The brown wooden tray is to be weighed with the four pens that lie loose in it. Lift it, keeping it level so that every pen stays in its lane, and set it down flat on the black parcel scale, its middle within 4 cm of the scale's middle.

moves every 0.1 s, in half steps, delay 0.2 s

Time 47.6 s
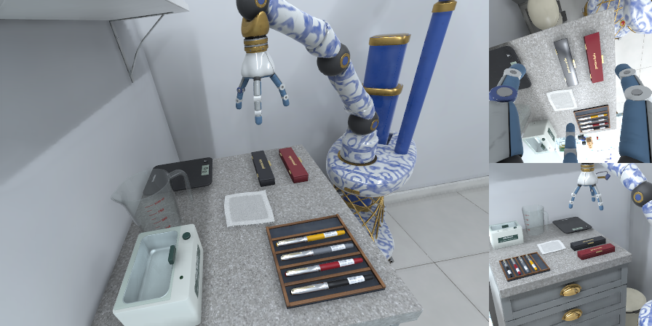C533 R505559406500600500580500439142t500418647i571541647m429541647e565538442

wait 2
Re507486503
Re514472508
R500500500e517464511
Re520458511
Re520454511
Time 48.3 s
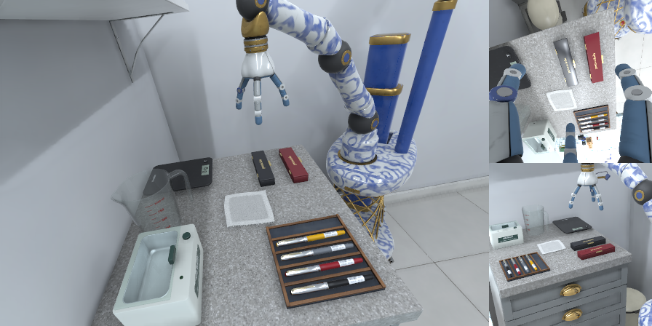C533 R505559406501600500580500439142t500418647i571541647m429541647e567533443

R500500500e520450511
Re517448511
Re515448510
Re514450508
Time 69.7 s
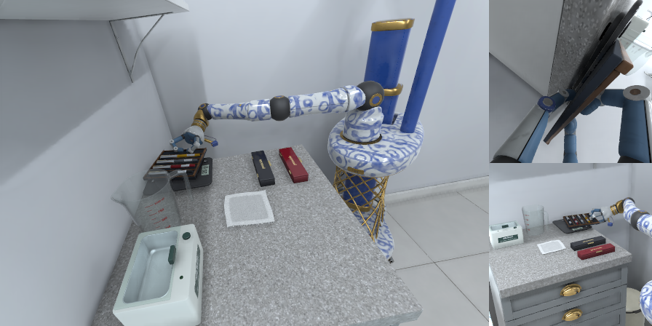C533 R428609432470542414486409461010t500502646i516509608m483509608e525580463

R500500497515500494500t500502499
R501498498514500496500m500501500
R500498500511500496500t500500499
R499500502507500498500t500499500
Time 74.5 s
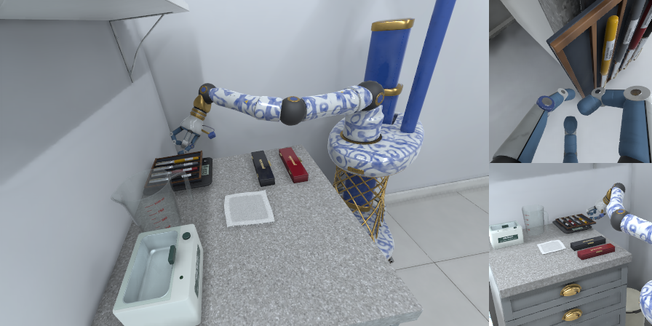C533 R426604437447573457444432453009t500500646i516510608m484509608e532574433

R501500473
R502500476
R501500483
R503498497
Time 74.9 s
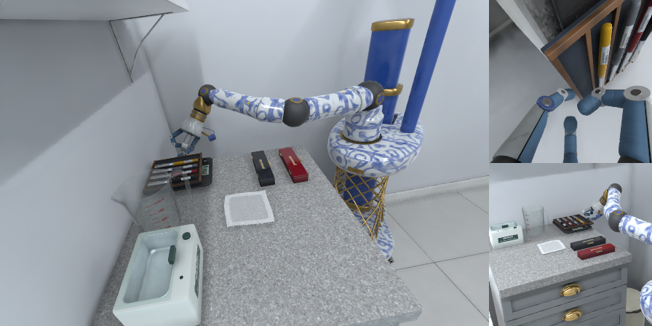C533 R426604431447573457444432453009t500500646i516510608m484509608e533574431

R505494509t500500501
R511486522501500498500
R517478529503502497500
R525460533504506495500e504484495
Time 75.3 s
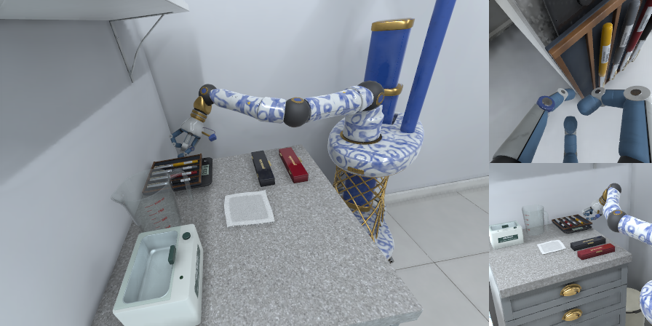C533 R427603433448574457443432453009t500500647i516510608m484509608e534573430

R532442531506508492500t500500499e501476498
R534436528508508491500
R533438526506508489500
R528448523506506489500
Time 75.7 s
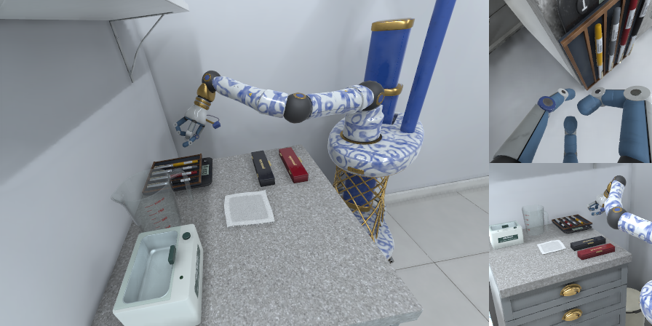C533 R434592440449578463438437454009t500500646i516510608m484509608e535568429

R521458519506504492500
R513472513504504495500
R509484508
R503492503
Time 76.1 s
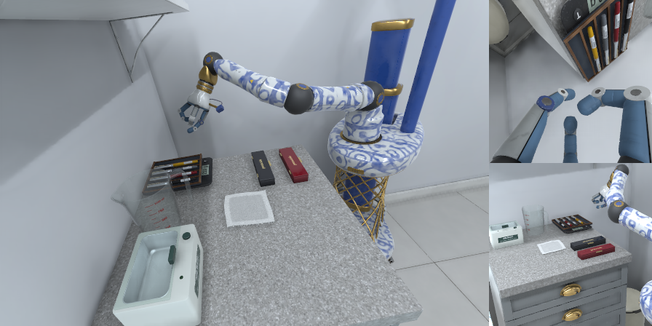C533 R439583444452582468432442454009t500500646i516510608m484509608e536562430

hold
R500500500
hold
Rt500499501i500500501m500500501
Rt500488504i503501511m497502511
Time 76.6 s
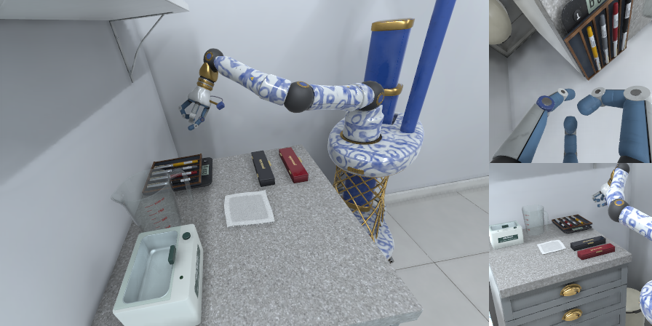C533 R439582445452582468432442454009t500500646i516510608m484509608e536561430

Rt500467509i517510531m482510531
Rt500438504i540523537m460523537
Rt500433497i548528526m452528526
Ri535520509m465520509
Rt500478494
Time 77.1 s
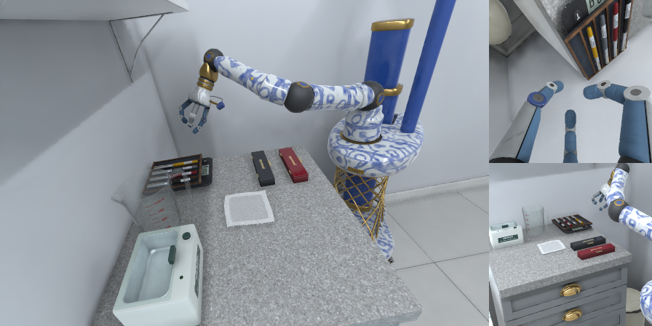C533 R439582445452582468432442454079t500454655i542525644m458524644e536561430

Rt500492496i508504498m492504498
Rm495503499
hold
hold
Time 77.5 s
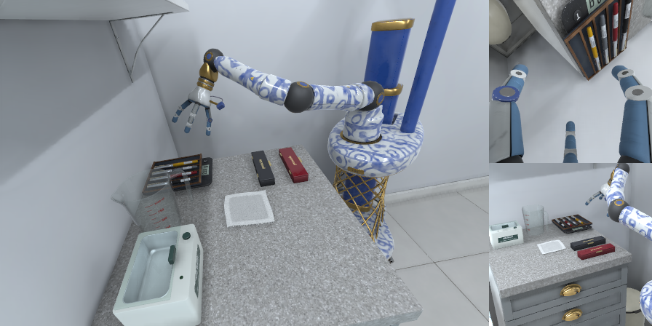C533 R439582445452582468432442454142t500420647i569540647m431540647e536561430

hold
hold
hold
hold
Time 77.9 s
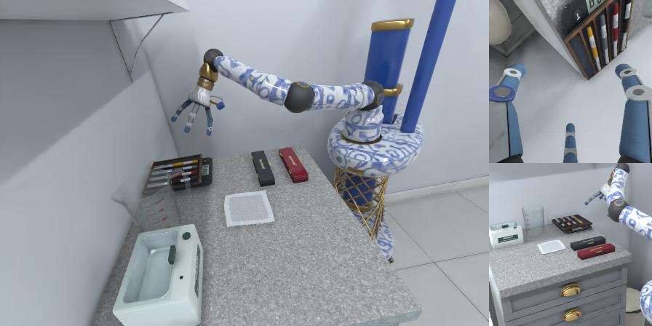C533 R439582445452582468432442454142t500418646i571541646m429541647e536561430

hold
hold
hold
hold
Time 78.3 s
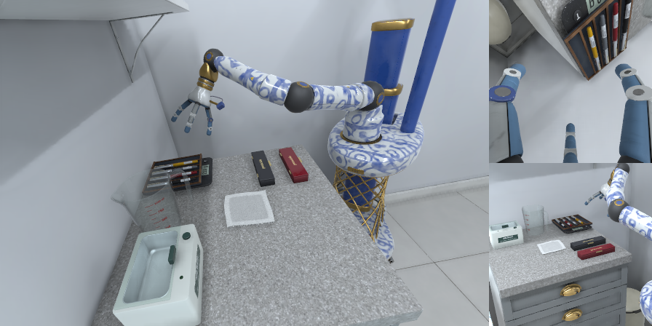C533 R439582445452582468432442454142t500418646i571541646m429541647e536561430

hold
hold
hold
hold
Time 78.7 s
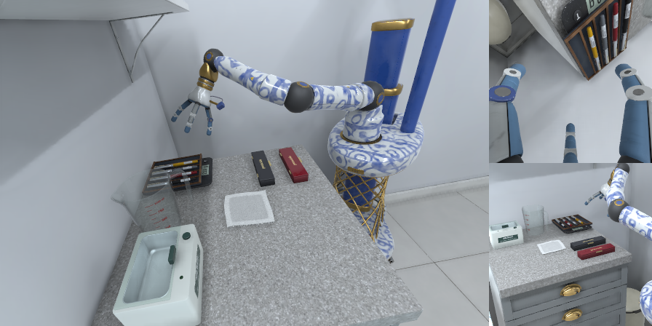C533 R439582445452582468432442454142t500418646i571541646m429541647e536561430

done
